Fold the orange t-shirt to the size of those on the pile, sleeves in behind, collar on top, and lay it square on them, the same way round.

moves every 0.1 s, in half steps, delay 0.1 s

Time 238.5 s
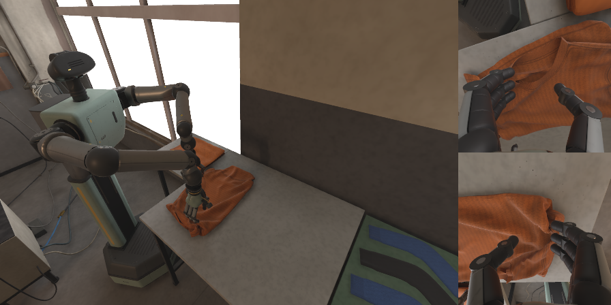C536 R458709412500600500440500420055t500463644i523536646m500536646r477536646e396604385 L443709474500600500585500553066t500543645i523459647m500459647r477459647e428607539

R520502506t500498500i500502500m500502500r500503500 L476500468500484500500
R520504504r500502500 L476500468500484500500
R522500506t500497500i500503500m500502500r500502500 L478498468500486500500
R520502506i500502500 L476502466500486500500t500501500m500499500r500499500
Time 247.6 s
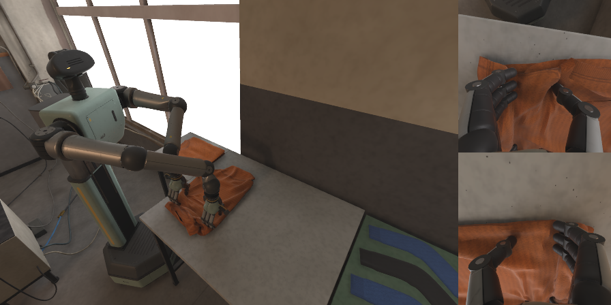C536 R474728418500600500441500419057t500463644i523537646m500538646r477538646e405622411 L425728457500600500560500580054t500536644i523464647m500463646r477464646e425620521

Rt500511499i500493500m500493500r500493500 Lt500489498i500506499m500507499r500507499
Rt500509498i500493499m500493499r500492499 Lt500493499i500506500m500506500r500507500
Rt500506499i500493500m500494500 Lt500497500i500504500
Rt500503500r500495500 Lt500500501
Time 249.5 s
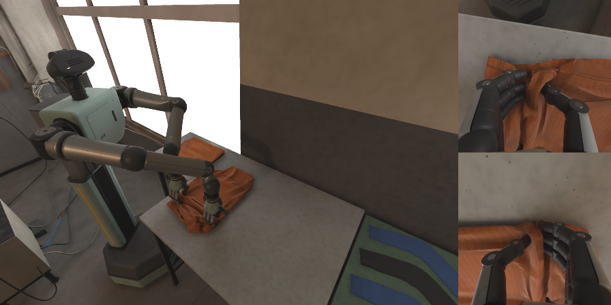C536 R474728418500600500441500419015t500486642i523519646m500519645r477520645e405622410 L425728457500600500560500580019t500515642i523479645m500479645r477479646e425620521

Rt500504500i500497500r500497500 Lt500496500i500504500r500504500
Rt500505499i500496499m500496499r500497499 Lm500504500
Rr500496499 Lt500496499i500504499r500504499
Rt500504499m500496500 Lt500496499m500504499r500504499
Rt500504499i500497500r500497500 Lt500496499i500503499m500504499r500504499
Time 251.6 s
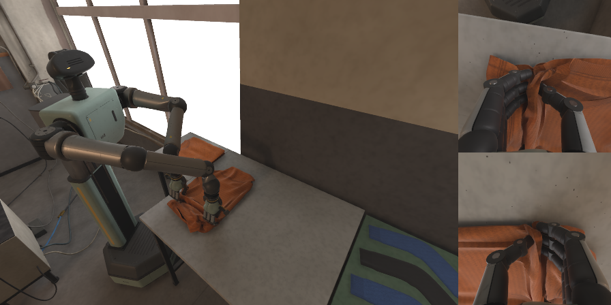C536 R474728418500600500441500419004t500491642i523511645m500513646r477512645e405621410 L426727457500600500560500580007t500509643i523488646m500485646r477487645e425620521

R498464504i500498500m500496499 L500466504t500495498r500503500
R498458506 L500460504
R500460506 L500462506t500494498i500503499
R502462508m500495499 L502462506r500503499
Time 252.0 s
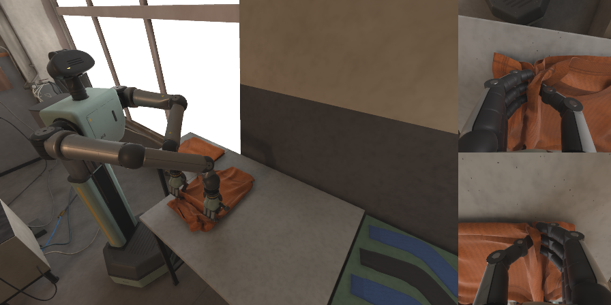C536 R475720419500600500441500419004t500492642i523510645m500513646r477511645e406616408 L426720457500600500560500580006t500509643i523488645m500486647r477489646e426615523

R500462510 L504462506m500506498
R502460510t500505499 L504462508
R502462510i500498499 L504464508e502476510
R502462512t500505498 L504464510e500460508
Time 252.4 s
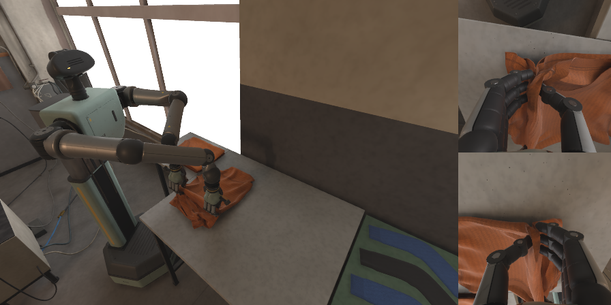C536 R476713420500600500441500420004t500492643i523510645m500513646r477511645e406611409 L427713458500600500559500580006t500509643i523489645m500485647r477489645e427610526

R502464514t500506498m500495498r500497500 L504464510e498456504
R502470510m500494498 L504472506e498468502
R500482508i500498500 L502484506
Rr500497499 L500490504
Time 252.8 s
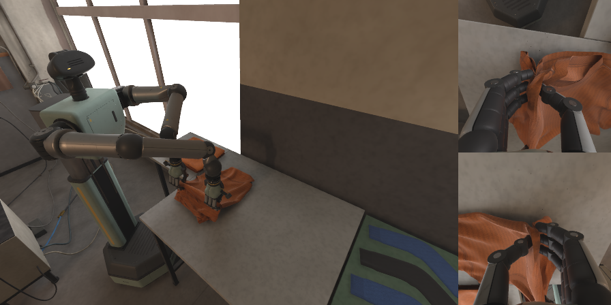C536 R477706423500600500441500420003t500492643i523510645m500513647r477511646e406608411 L428706460500600500560500580006t500509643i523489645m500485647r477489645e426603527

Rt500506497i500497499
Ri500497499m500493498r500497499
hold
hold
hold
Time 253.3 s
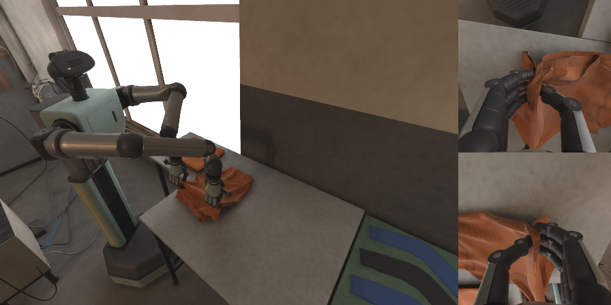C536 R478706423500600500441500419003t500492643i523509645m500513647r477510645e406608412 L428706460500600500559500580006t500509643i523489645m500485647r477489645e426603527

R496494500 L498496502
R496486500e502496508 L498488502e500490498
R494474502t500507497e502484508 L498474500e500478498
R494462502e502472508 L498462500e500466498
R494454500e502466508 L496454502e500462500
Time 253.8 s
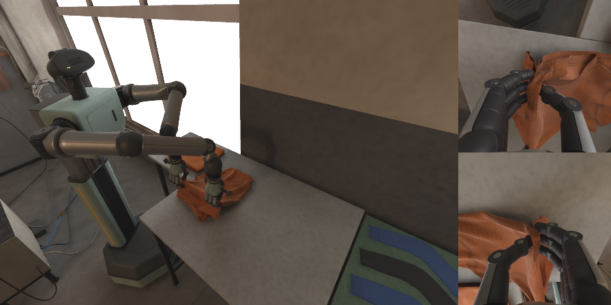C536 R478702423500600500441500419003t500492643i523509645m500513647r477510645e406603411 L429702460500600500559500580006t500509643i523489645m500485647r477489645e426598527

R496454500e502466510 L496454502e500462500
R496460500e502472510 L498462502e500468498
R496468500e502476510 L498468502e502470498
R496464500e502472510 L498464502e500466498
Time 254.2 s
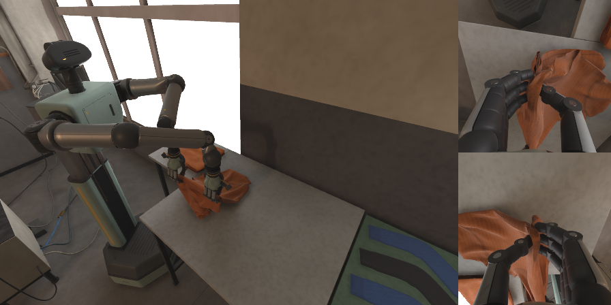C536 R478693423500600500441500419003t500492643i523509645m500513647r477510645e406595411 L428693460500600500559500580006t500509643i523489645m500485647r477489645e426590527

R494464502e502474510 L498464500e500468498
R494466502e502476510 L496466502e500472498
R494466500e502476510 L498466502e500472498
R496466500e502476510 L498466502e502470498
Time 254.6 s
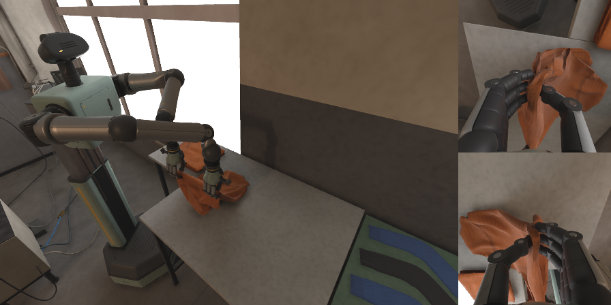C536 R478685423500600500441500419003t500492643i523509645m500513647r477510645e406588411 L428685460500600500559500580006t500509643i523489645m500485647r477489645e426582527

R496464500e502472510 L498464500e502468498
R494462502e502470510 L498462500e500464498
R494460502e502470510 L498462502e500464498
R496460500e502470510 L496462502e502464498
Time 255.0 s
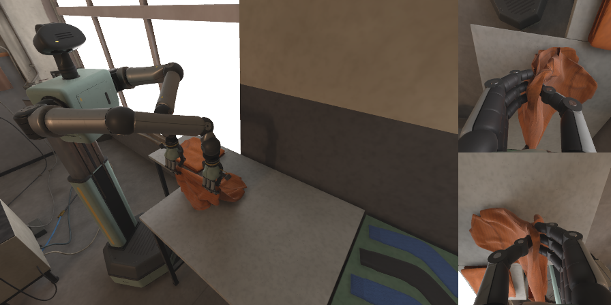C536 R478678423500600500441500419003t500492643i523509645m500513647r477510645e406580411 L429678460500600500559500580006t500509643i523489645m500485647r477489645e426575527

R496458500e502468510 L496458502e500462498
R494466502e502474512 L498466502e500470498
R494466502e502476512 L498466502e500470498
R496466500e502474512 L498464500e500468498
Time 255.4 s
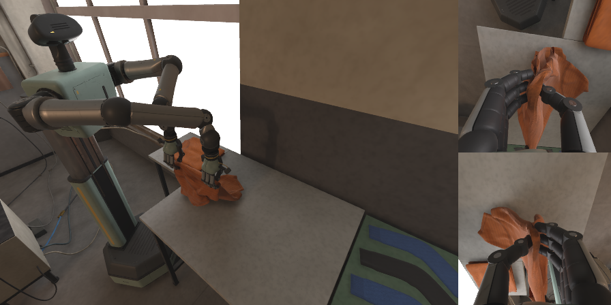C536 R477670423500600500441500419003t500492643i523509645m500513647r477510645e406572411 L428670460500600500559500580006t500509643i523489645m500485647r477489645e426567527

R496464500e502474510 L498466500e502470498
R494468502e504476512 L498468502e500470498
R494476502e504482512 L496476502e500476496
Le500488496
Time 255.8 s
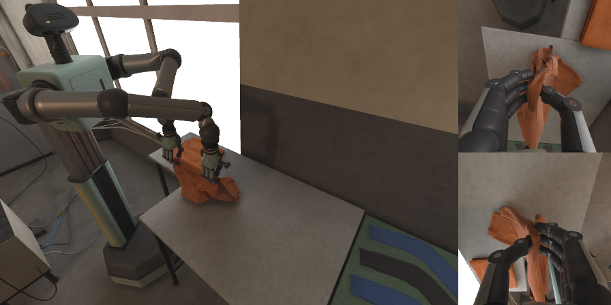C536 R477663423500600500441500419003t500492643i523509645m500513647r477510645e406566411 L429663460500600500559500580006t500509643i523489645m500485647r477489645e426560527

hold
hold
hold
hold
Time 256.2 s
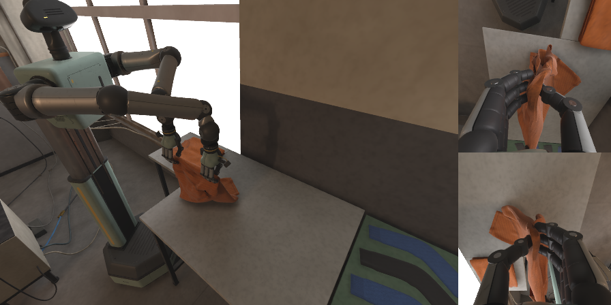C536 R478663423500600500441500419003t500492643i523509645m500513647r477510645e406565411 L428663460500600500559500580006t500509643i523489645m500485647r477489645e426560527

L498496502
hold
hold
hold
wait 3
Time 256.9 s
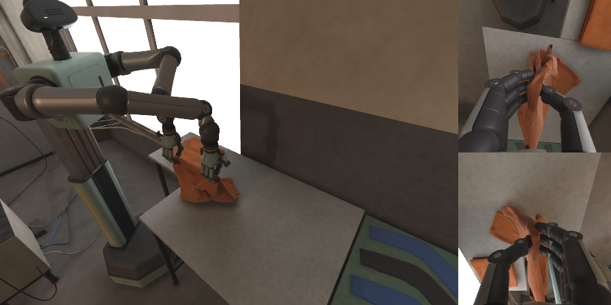C536 R478663423500600500441500419003t500492643i523509645m500513647r477510645e406565411 L429663460500600500559500580006t500509643i523489645m500485647r477489645e426559527

R496492502 L498492502
R496486502500502498500 L498486504500502498500
R496478504 L500480506
R496474504502502496500 L500476508502502496500
R496472506502502496500 L500472508502502496500
